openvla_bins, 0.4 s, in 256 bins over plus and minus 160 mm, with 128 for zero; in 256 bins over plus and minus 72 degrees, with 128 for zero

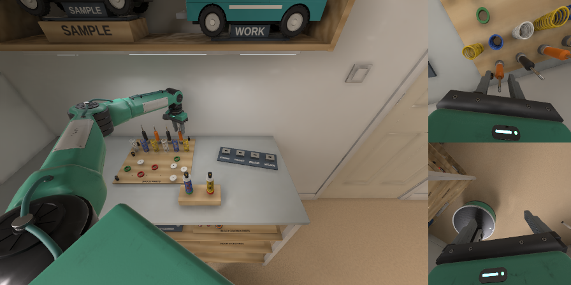R 552 382 347, 0 75 66, 86 34 -38, 110. L -198 -69 920, 0 75 66, -86 -33 38, 40. Base. Head 31 41. Camera 662, 0 -75 -66

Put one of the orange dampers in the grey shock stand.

128 128 128 128 128 128 255 128 140 138 128 128 128 92 128 128 128 128 128
